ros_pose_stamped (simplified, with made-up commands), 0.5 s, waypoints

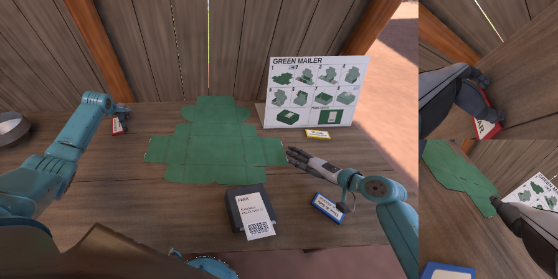R 541 -204 783, 18 18 -97, 68 69 25, 28, tips 55 104 74, 26 141 101, 4 153 102. L 543 589 796, 0 0 -100, -82 -58 0, 68, tips 15 -6 125, 21 -88 125, 4 -89 125. Base. Head 20 50. Camera 151 26 1333, 61 22 -77, 34 -94 0
right_pose: {position: {x: 0.5414, y: -0.2040, z: 0.7832}, orientation: {x: 0.375, y: 0.918, z: 0.118, w: 0.048}}
right_gripper: {position: 0.0279}
right_thumb: {thumb_x: 0.0555, thumb_y: 0.1039, thumb_z: 0.0744}
right_index: {index_x: 0.0262, index_y: 0.1406, index_z: 0.1007}
right_middle: {middle_x: 0.0038, middle_y: 0.1531, middle_z: 0.1020}
left_pose: {position: {x: 0.5427, y: 0.5886, z: 0.7958}, orientation: {x: 0.888, y: -0.460, z: 0.000, w: 0.000}}
left_gripper: {position: 0.0678}
left_thumb: {thumb_x: 0.0150, thumb_y: -0.0057, thumb_z: 0.1249}
left_index: {index_x: 0.0207, index_y: -0.0883, index_z: 0.1255}
left_middle: {middle_x: 0.0045, middle_y: -0.0886, middle_z: 0.1252}
base: {forward: 0.0000, left: 0.0000, turn_left: 0.000}
head: {pan: 0.346, tilt: 0.871}

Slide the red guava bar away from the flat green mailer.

right_pose: {position: {x: 0.5412, y: -0.2038, z: 0.7834}, orientation: {x: 0.375, y: 0.918, z: 0.118, w: 0.048}}
right_thumb: {thumb_x: 0.0559, thumb_y: 0.1039, thumb_z: 0.0740}
right_index: {index_x: 0.0272, index_y: 0.1431, index_z: 0.0973}
right_middle: {middle_x: 0.0039, middle_y: 0.1532, middle_z: 0.1018}
left_pose: {position: {x: 0.4571, y: 0.6782, z: 0.7960}, orientation: {x: 0.888, y: -0.460, z: 0.000, w: 0.001}}
left_gripper: {position: 0.0682}
left_thumb: {thumb_x: 0.0146, thumb_y: -0.0053, thumb_z: 0.1248}
left_index: {index_x: 0.0206, index_y: -0.0885, index_z: 0.1255}
left_middle: {middle_x: 0.0044, middle_y: -0.0887, middle_z: 0.1252}
